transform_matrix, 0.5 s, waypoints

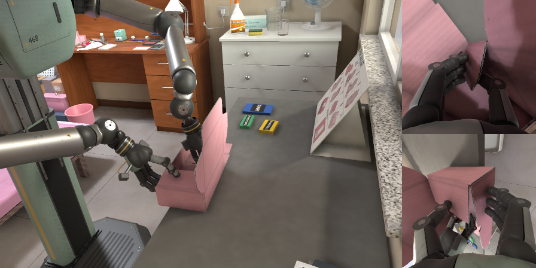R 497 -74 828, 66 15 -74, -75 7 -66, 66, tips 0 -43 145, 23 41 147, 0 41 147, -23 39 146. L 587 76 782, 34 2 -94, 72 -65 25, 0, tips 0 5 143, 23 -8 146, 0 -11 145, -23 -12 141. Base. Camera 936 -778 1439, -35 80 -49, 93 35 -10
right matrix: 0.047 -0.749 0.661 0.497 -0.986 0.071 0.151 -0.074 -0.160 -0.659 -0.735 0.828; gripper: 0.066; thumb: 0.000 -0.043 0.145; index: 0.023 0.041 0.147; middle: 0.000 0.041 0.147; ring: -0.023 0.039 0.146
left matrix: 0.609 0.717 0.339 0.587 0.759 -0.651 0.015 0.076 0.232 0.248 -0.941 0.782; gripper: 0.000; thumb: 0.000 0.005 0.143; index: 0.023 -0.008 0.146; middle: 0.000 -0.011 0.145; ring: -0.023 -0.012 0.141
base: 0.000 0.000 0.000

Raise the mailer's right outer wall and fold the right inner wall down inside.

right matrix: 0.326 -0.824 0.463 0.496 -0.945 -0.272 0.181 -0.083 -0.023 -0.497 -0.868 0.822; gripper: 0.065; thumb: 0.000 -0.042 0.145; ring: -0.023 0.040 0.147
left matrix: 0.613 0.715 0.337 0.584 0.756 -0.654 0.013 0.075 0.230 0.246 -0.942 0.772; thumb: 0.000 -0.017 0.129; index: 0.023 0.005 0.140; middle: 0.000 0.000 0.141; ring: -0.023 -0.013 0.144
